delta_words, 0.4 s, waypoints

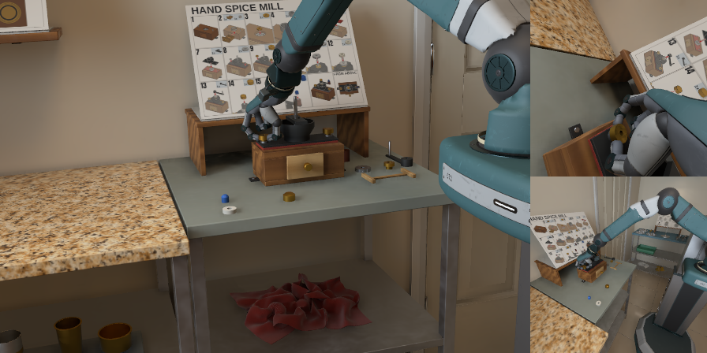R -14 344 1470, 11 99 10, -66 0 75, 6, tips 14 31 106, 26 61 107, 6 44 64. Base. Camera 1273, -1 28 96, 100 5 0

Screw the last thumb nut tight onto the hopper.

R left 2 down 1 near 3 tipnear 7 cw 17 tipleft 11 close 6t508516491i495484491m500501499 B500500500
